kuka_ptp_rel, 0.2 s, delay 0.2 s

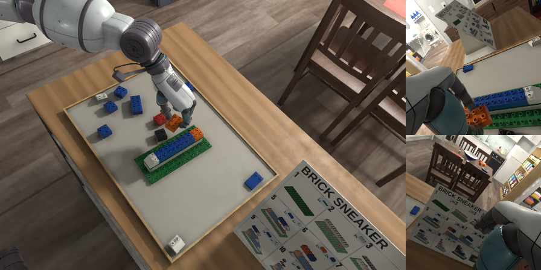R joints 121 67 -38 104 -102 105 -152, 671 -452 365, 0 0 -100, 100 0 0, 119, tips 21 -14 152, 30 130 154, 6 130 155. L joints 137 45 -98 97 107 -52 -16, 794 80 100, 2 -2 -100, -44 90 -3, 13, tips 21 -35 153, 24 -80 154, 9 -56 78. Torso joints 287. Base. Camera 505 -319 848, 37 36 -85, 82 -56 12

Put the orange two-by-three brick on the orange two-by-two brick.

R: PTP_REL {A1 0.24, A2 -0.09, A3 0.04, A4 0.11, A5 0.02, A6 0.24, A7 0.13}
L: PTP_REL {A1 -1.30, A2 -3.27, A3 1.46, A4 -5.11, A5 3.17, A6 -3.81, A7 -7.91}
L: GRIP(0.0)
SET_torso({t1 -0.8})
